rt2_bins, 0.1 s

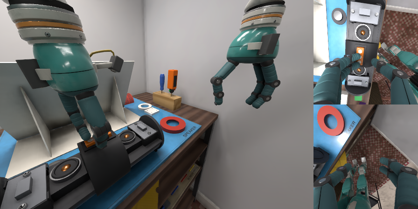R 415 -254 986, -1 0 -100, -23 -97 0, 66, tips 0 -42 145, 12 41 147, -12 41 147. L 375 70 950, 6 -6 -100, -78 -63 -1, 25, tips 0 22 145, 12 -20 147, -12 -21 146. Base. Head -9 23. Camera 199 -15 1079, 91 -15 -39, -16 -99 0

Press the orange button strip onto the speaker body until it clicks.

0 128 128 128 128 128 128 122 128 128 128 128 128 128 128 128 128 128 128 126 128 128 128 209 128 128 128 128 128 128 128 128 128 128 128 128 128 128
